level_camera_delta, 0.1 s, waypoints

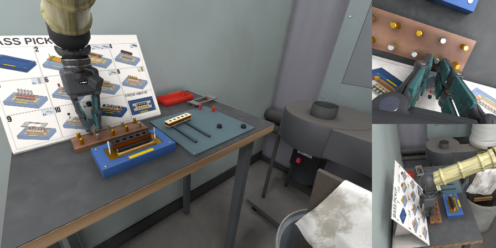R -267 233 483, 0 100 0, -80 0 -60, 16. Camera 274, 0 44 90, 100 -1 0

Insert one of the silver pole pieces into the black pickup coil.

R500504500501500500500
